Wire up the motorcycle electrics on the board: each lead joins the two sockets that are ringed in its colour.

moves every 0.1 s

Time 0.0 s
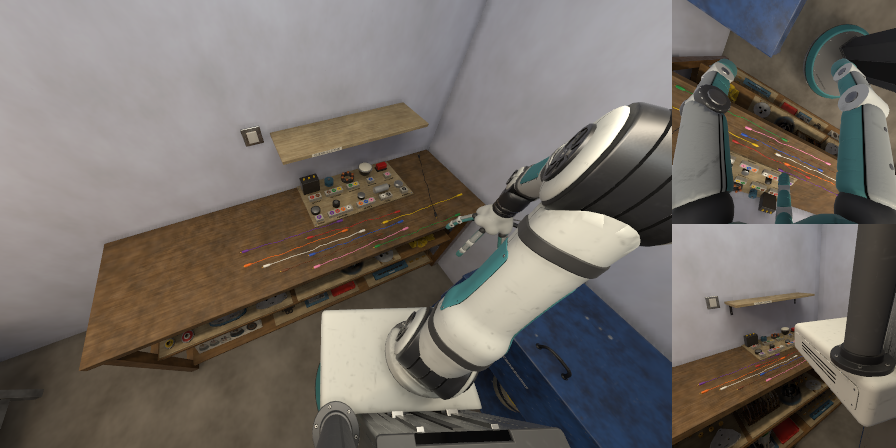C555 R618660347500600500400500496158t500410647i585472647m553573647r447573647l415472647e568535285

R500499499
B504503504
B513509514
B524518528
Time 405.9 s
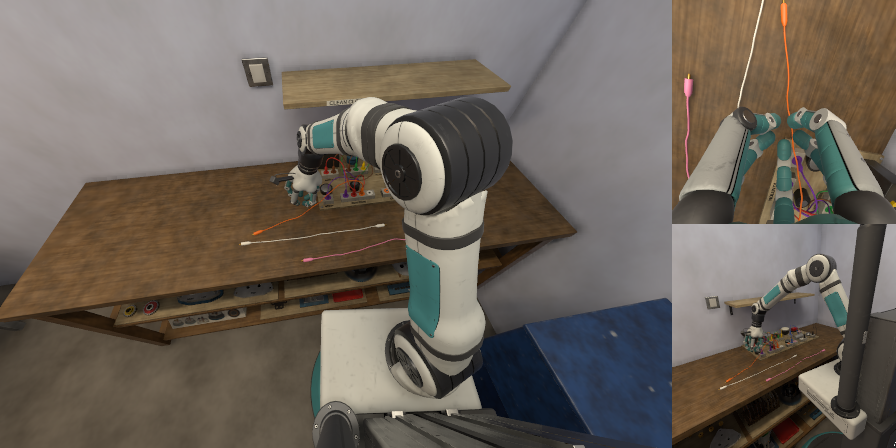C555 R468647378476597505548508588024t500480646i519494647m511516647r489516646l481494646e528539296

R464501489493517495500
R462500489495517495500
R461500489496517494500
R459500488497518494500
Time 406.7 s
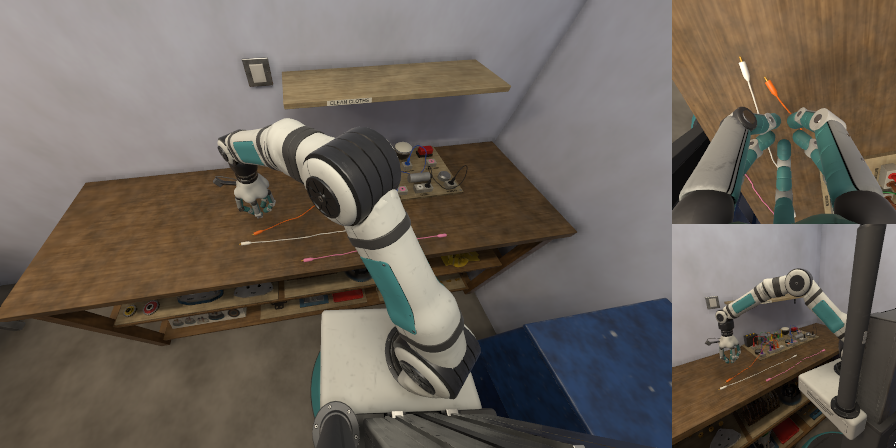C555 R433651368496600502585502552024t500480646i519494647m511516647r489516646l481494646e505551301

R484527495499512495500
R494526498499507497500
R499521499499503498500
R501511499
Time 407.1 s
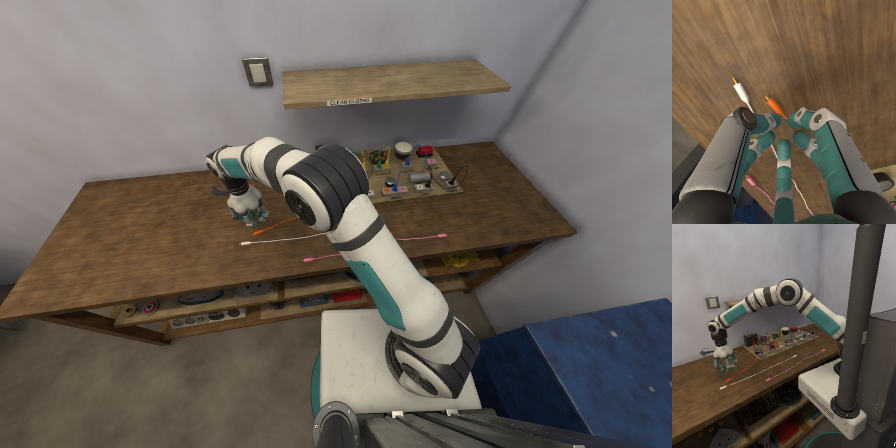C555 R429662366503600501591497542024t500480646i519494647m511516647r489516646l481494646e498559304

hold
hold
hold
R501499499
Rt500486500i502499500m502502500r498502500l497499501
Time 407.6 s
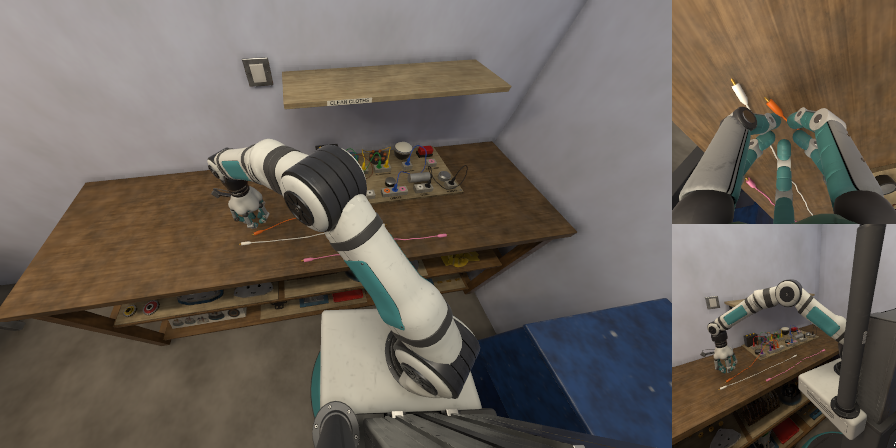C555 R429663366503600501591497542024t500480646i519494647m511516647r489516646l481494646e498559304

hold
Rt500486500
Rt500493500l499499500
hold
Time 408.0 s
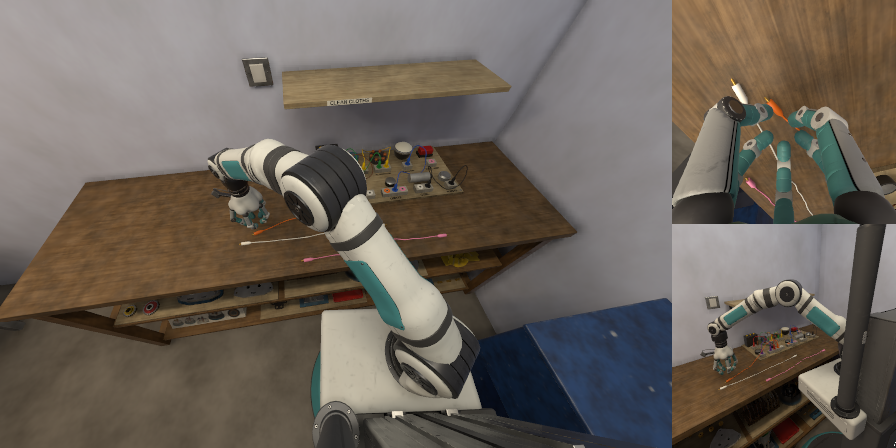C555 R429663366503600501591497542036t500466647i521493647m513518647r487518646l479493647e498559304

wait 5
Ri496501500l504501500
hold
hold
Rl502501500
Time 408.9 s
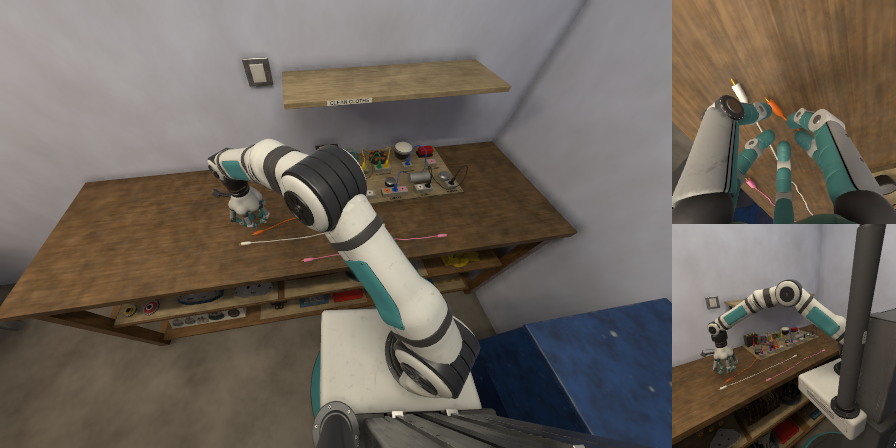C555 R429663366503600501591497542038t500464647i518494647m513518647r487518646l482494647e498559304

hold
hold
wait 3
R501505497500498500500
R502511496500496500500
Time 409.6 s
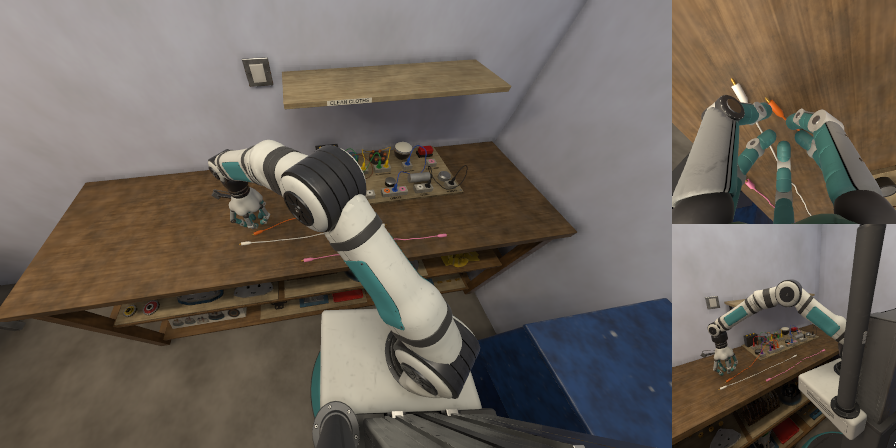C555 R429665366503600501590497544038t500464647i517494647m513518647r487518646l483494647e498559304

R502515495501495500500
R502516495501494501500
R502515496
R501513498500498500500
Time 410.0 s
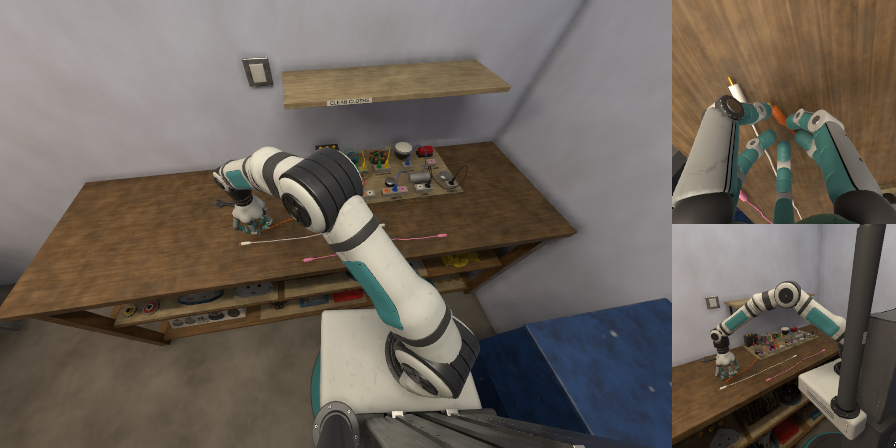C555 R429671365502600502587497549038t500464647i517494647m513518647r487518646l483494647e497560304

R501511499
R501509499
R501506499
R501504499
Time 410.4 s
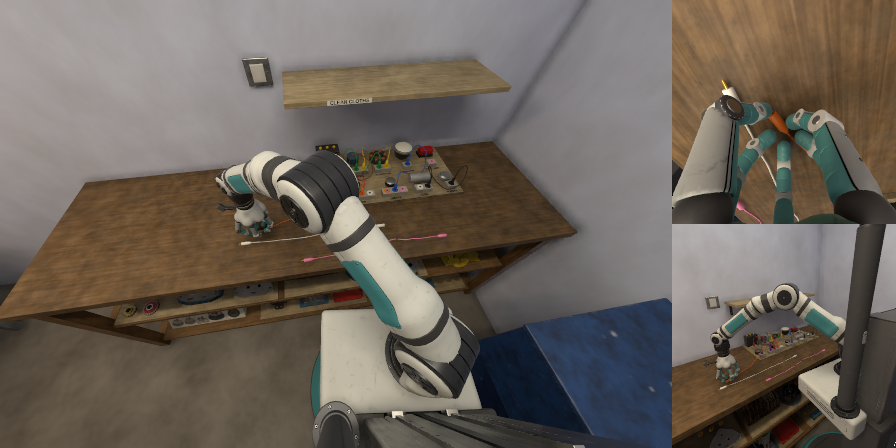C555 R429676364502600502587497550038t500464647i517494647m513518647r487518646l483494647e496562305

R501503499
R501503499
hold
Rt500501500
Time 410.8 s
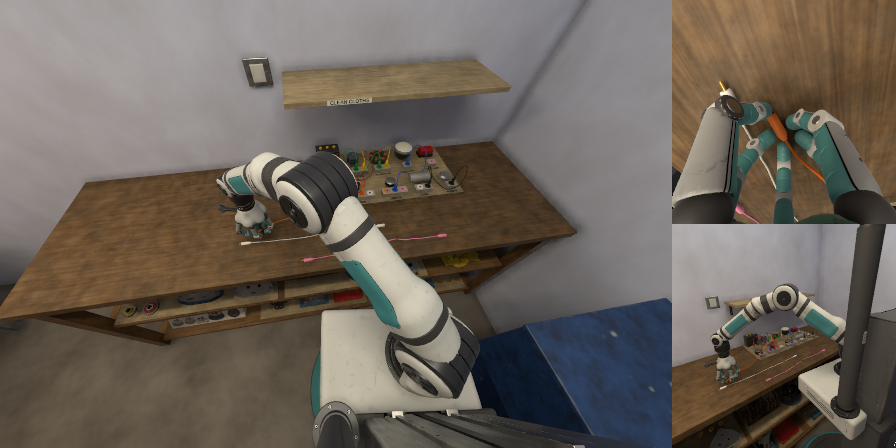C555 R429677364502600502587497550038t500463647i517494647m513518647r487518646l483494647e495563306

hold
Rt500502499
Rt500501500i497501500m498497500r502497500l504501500
hold
Ri497501500m498497500r502497500
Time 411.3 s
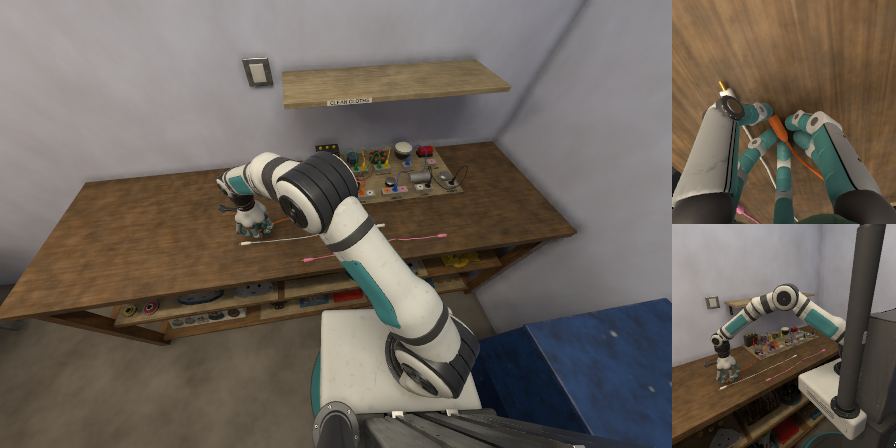C555 R429677364502600502587497550034t500465646i515495647m512516647r488516647l485495647e495563306

Rt500499500i497501500m498497500r502497500l503501500
Ri497501500m498497500r502497500l503501500
Rt500498500i497501500m498497500r502497500l503501500
Ri497501500m498497500r502497500l503501500
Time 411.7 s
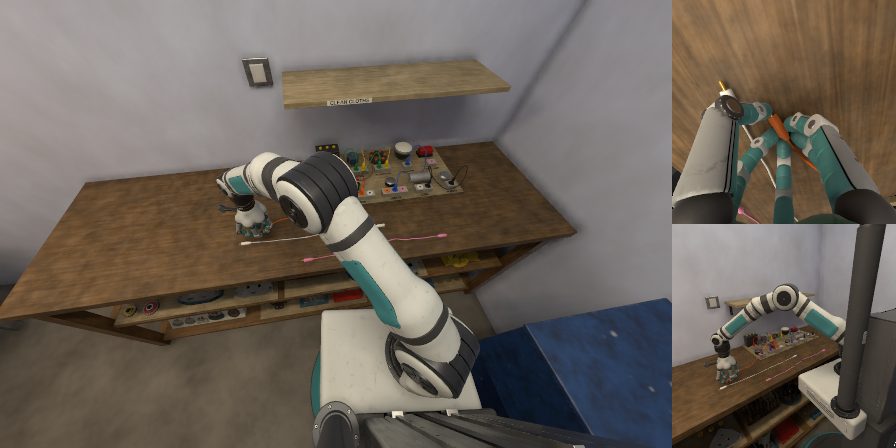C555 R429677364502600502587497550030t500463646i513496647m510513647r490513647l487496648e495563306

Ri497501500l503501500
Ri497501500
Rt500502500i496501500l504501500
Rt500503499l504501499
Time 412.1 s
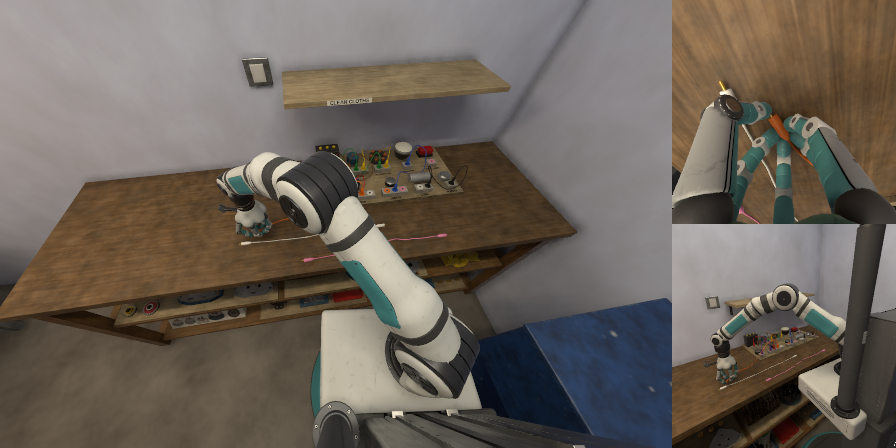C555 R429677364502600502587497550028t500463646i512496649m509512647r491512647l488496649e495563306

Rt500504499l505501498
Rt500504499i494501498m498499499r502498499l508502496
hold
R501497500
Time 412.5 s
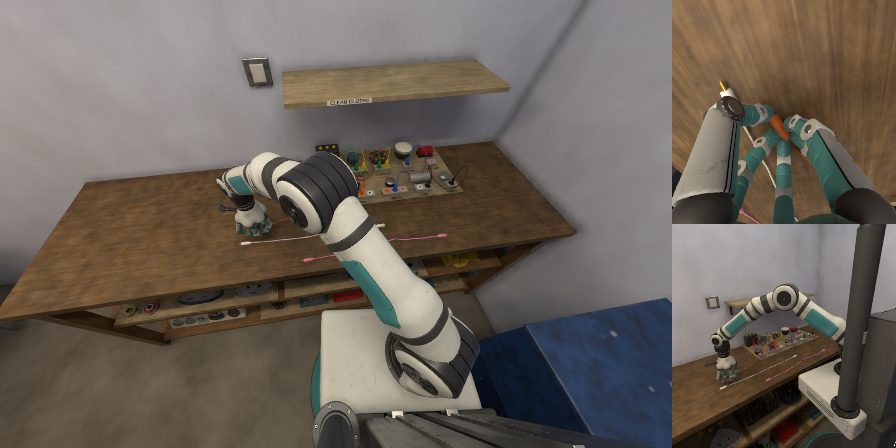C555 R429677364502600502587497550026t500467645i512497649m509512647r491512647l488497649e495563306

R501493499t500496501i496501497m499499499r501499499l505501497
R501490499t500494502i495501498l507501497
R501487499t500496502i493501497r502498499l508501496
R501486499t500499500i491501496m497499498r502498498
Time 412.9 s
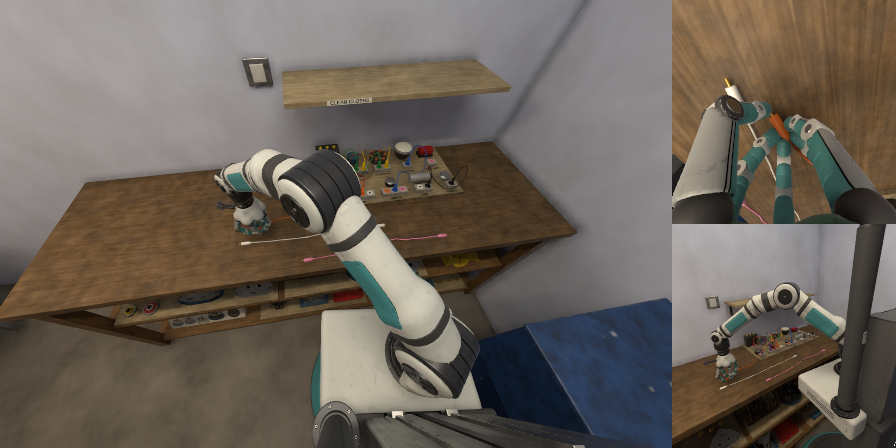C555 R429674364502600502587497550029t500462647i512497649m509512647r491512647l489497649e496562305

R501486499i491500496r503498498l509501496
R501491499m496499498r503498498
hold
hold
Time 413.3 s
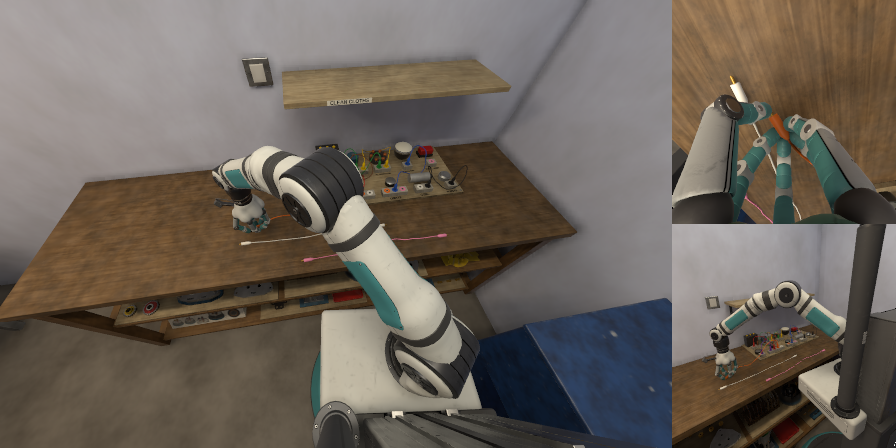C555 R429670364502600502587497550027t500463646i512496649m509511646r492511646l489496649e497560304

Rt500505502i496501498m500500501r500500501l504501498
R501498499t500504502i495502497m499500501l505501497
Rt500504502i494502497l506502497
Rt500505501i492502496m498499499r501499500l508502496
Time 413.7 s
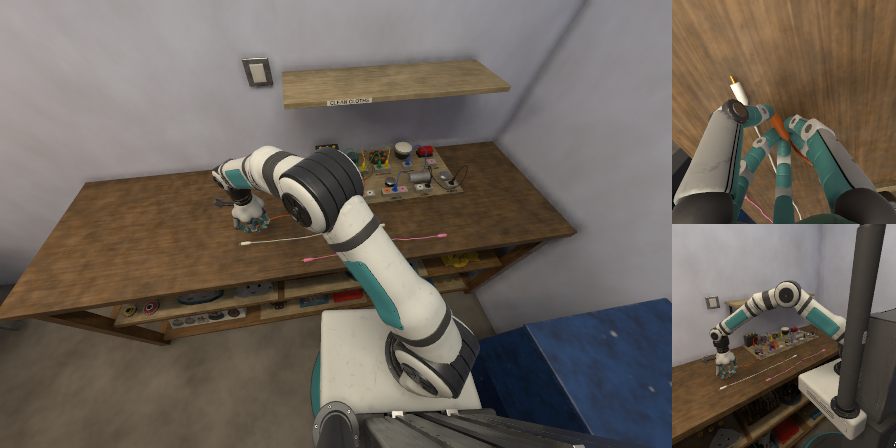C555 R429670364502600502587497550026t500467649i512497649m509512648r491512647l488497649e497560304

Rt500506500i491501496m498498498r502499499l508501496
Rt500506500i491500496r503498498l509500496
Rt500507500i491499496m498497498r502499498
hold
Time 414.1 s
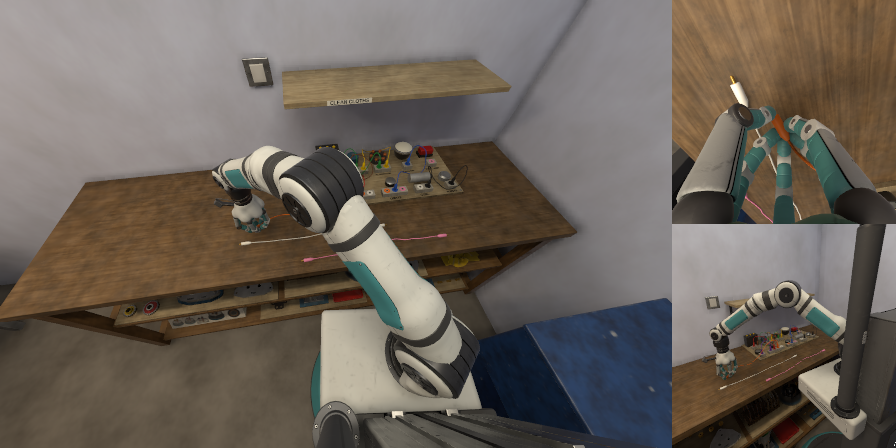C555 R429670364502600502587497550023t500470650i512497649m508512647r492512647l488497649e497560304

hold
Rt500511496i496501498m501500501r499500501
Rt500515493i495502497m502501501r498500501
Rt500515493i494502497m502502501
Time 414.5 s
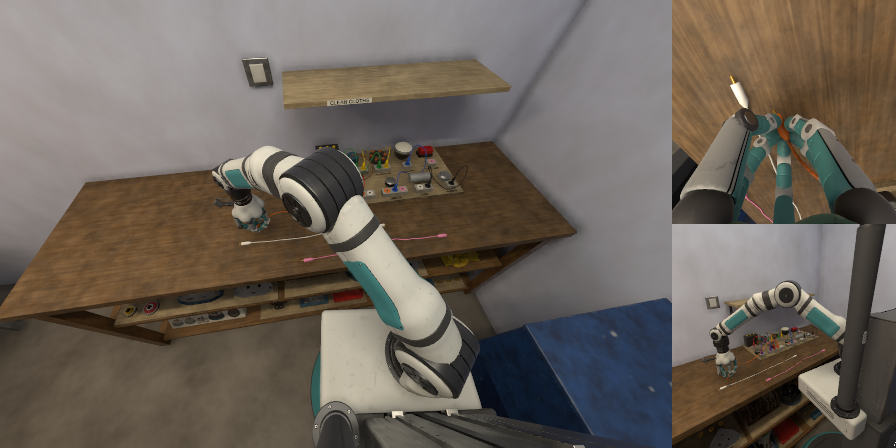C555 R429670364502600502587497550014t500484646i513497649m509512647r491512647l489497649e497560304

Rt500513493i492501496m501501500l507500497
Rt500498501i494500498m499498500r501499500l504501498
R501497499t500494503m496495500r503496500
R501495499m496495499r504495499
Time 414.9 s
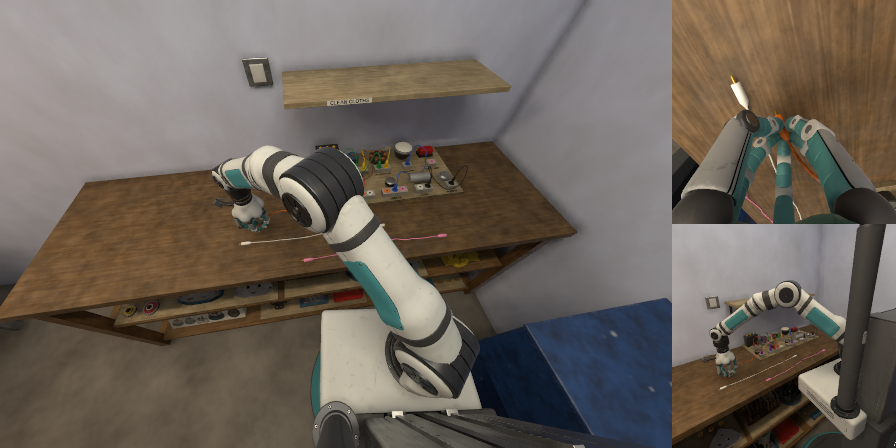C555 R429670364502600502587497550013t500485645i513498650m508512648r492511647l489497649e497560304

R501492499i494500497m496494499r504495499
R501489500t500501499i491502495m497496497r502497497l508502496
R501487500t500509495i482506489m492489491r508490492l517506489
R501486499t500516491i473509481m487482484r513483485l526509481
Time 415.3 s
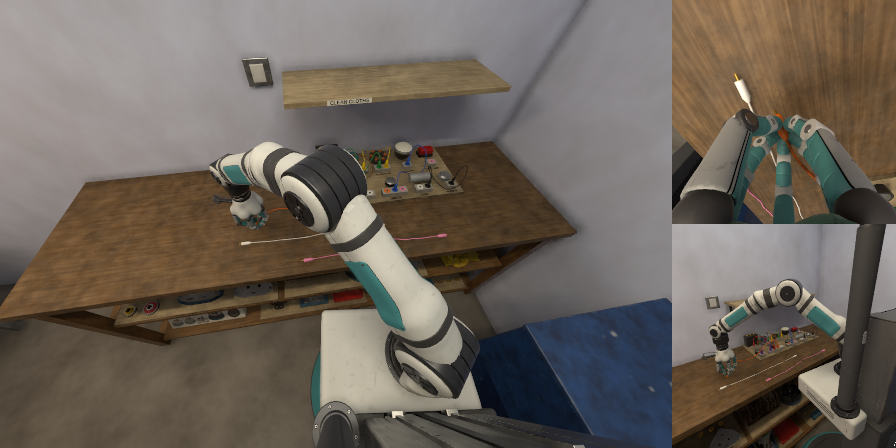C555 R429665365502600502587497550008t500485645i511497649m506509647r493509646l489496649e498559303

R501485499t500517490i469510477m485479481r515479482l531511477
R500485499m485479482r514480483
R500489499t500513492m486479483l529510478
hold
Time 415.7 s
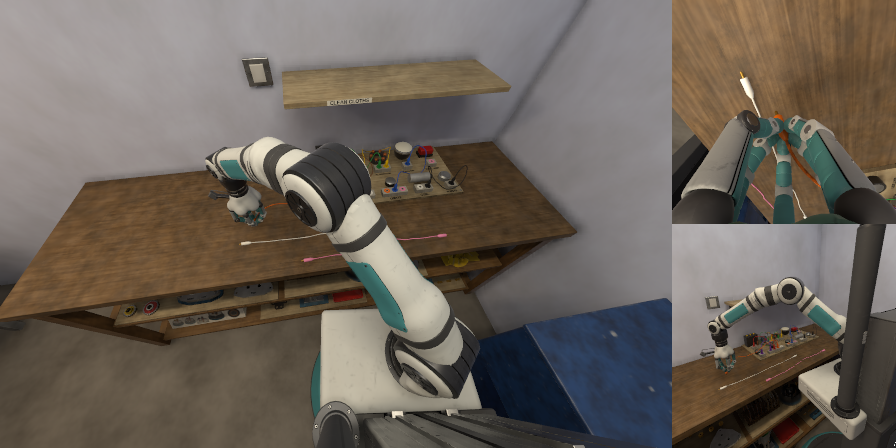C555 R429661364502600502587497550006t500487644i511497649m506508646r494508646l490497648e499557302

R501498499
hold
Ri471509479m487480484r513481485l529510479
R503491500t500511494i473508481m488482486r512483487l527509481
R506479500t500510494i474508482m489483487r511484488l525509482
R519476504501498499500t500509495i475508483m489484488r510485489l524508483
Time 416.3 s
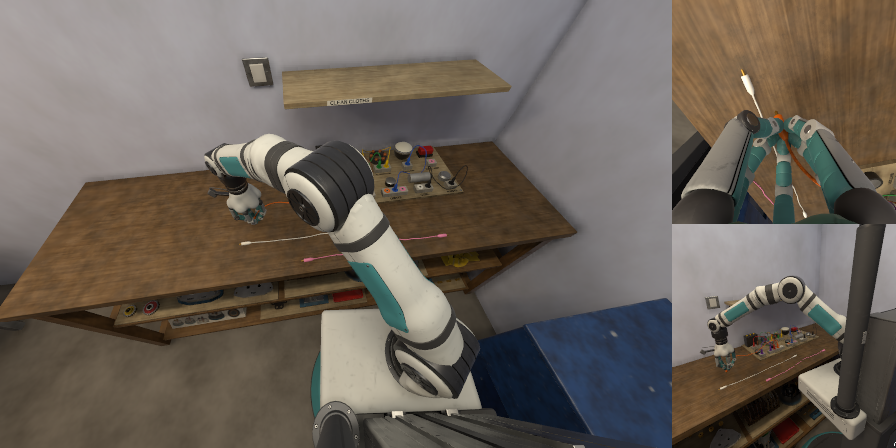C555 R430658365502600502587497550007t500486644i511497649m506508646r494508646l489497648e501555301

R535481509502496498500i476507484m490485489r510486489l524508484
R546489513503495497500
R550495514504494496500t500509495r509486490l523508484
R551499514505494496500i477507485m491486490r509487490
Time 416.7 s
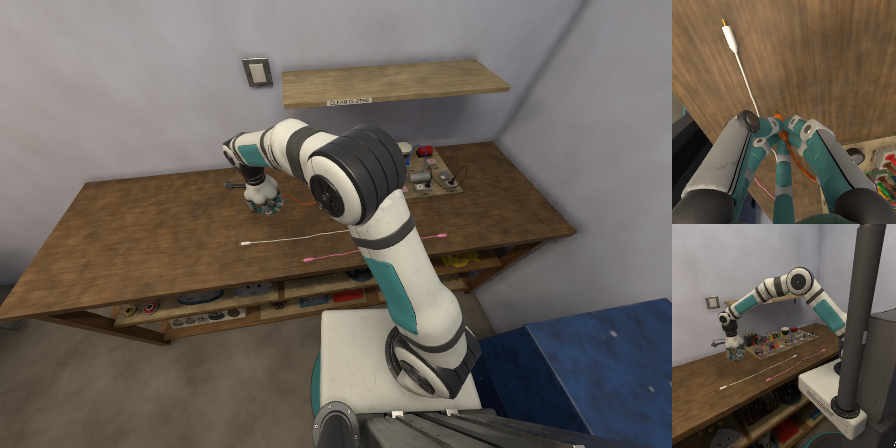C555 R447652370506600506583492556007t500486645i511497649m506508646r494508646l489496649e510548299

R552499514505493496500t500508495
R552499514505492495500t500508496r509487491
R551499514505492495500l523508485
R551499514505492495500
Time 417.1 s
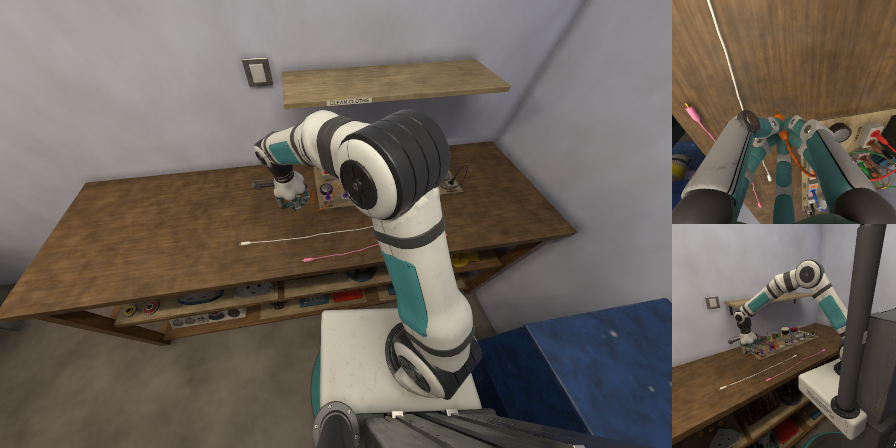C555 R469652377511598514575483564007t500486645i511497649m506508646r494508646l489496649e519542297

R552498514506492494500
R552498514506491494500m492487491r508487491
R551499514506491494500
R551500514506491495500
